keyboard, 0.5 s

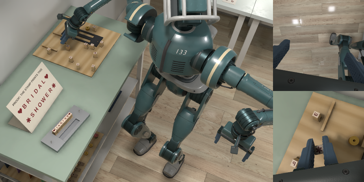R -342 1355 1385, -54 83 -9, -18 -2 98, 17. L 417 1155 625, 0 100 0, -78 0 63, 110. Base. Camera 1456, 4 79 61, 100 -5 0

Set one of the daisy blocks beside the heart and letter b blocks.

R> d32 s135 i1 q15 j1 x17
